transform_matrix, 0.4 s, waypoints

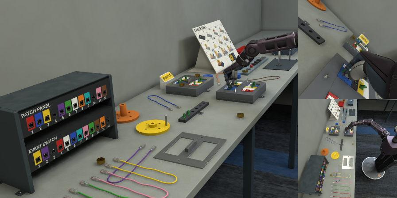R 551 -491 58, 1 0 -100, 99 -17 1, 0, tips 12 35 104, 14 44 106, 5 38 53, -9 35 47, -18 35 43. Base. Camera 260 1039 529, 40 -86 -32, -91 -40 -8
matrix: 0.169 0.986 0.008 0.551 0.986 -0.169 0.002 -0.491 0.004 0.007 -1.000 0.058; gripper: 0.000; thumb: 0.012 0.035 0.104; index: 0.014 0.044 0.106; middle: 0.005 0.038 0.053; ring: -0.009 0.035 0.047; little: -0.018 0.035 0.043
base: 0.000 0.000 0.000

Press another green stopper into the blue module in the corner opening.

matrix: 0.166 0.986 -0.006 0.549 0.986 -0.166 0.003 -0.491 0.002 -0.007 -1.000 0.041; thumb: 0.016 0.062 0.090; index: 0.020 0.015 0.088
